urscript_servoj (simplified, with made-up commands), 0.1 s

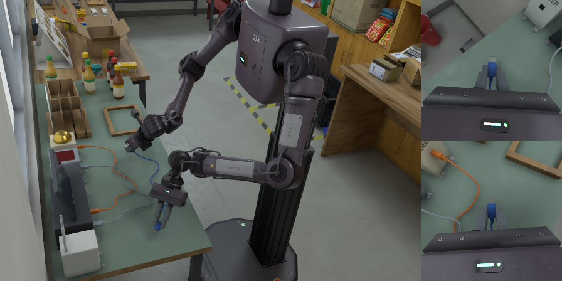R joints 27 25 -71 84 41 -93 -101, 496 -196 55, 32 -53 -78, -85 -52 1, 16. L joints 18 30 -63 90 48 -80 -121, 495 222 54, 43 44 -79, 72 -70 0, 16. Torso joints 851. Base. Camera 757 1118 1032, -34 -75 -57, -93 36 9
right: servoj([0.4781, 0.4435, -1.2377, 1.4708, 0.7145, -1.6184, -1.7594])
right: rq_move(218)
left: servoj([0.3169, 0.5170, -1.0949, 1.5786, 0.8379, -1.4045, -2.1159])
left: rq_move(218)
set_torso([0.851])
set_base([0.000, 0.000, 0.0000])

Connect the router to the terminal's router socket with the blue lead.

right: servoj([0.4684, 0.3891, -1.2166, 1.4395, 0.7274, -1.5023, -1.9171])
right: rq_move(255)
left: servoj([0.2128, 0.5248, -0.9232, 1.6157, 0.6609, -1.2606, -2.1938])
left: rq_move(255)
set_base([0.000, 0.000, -0.0001])
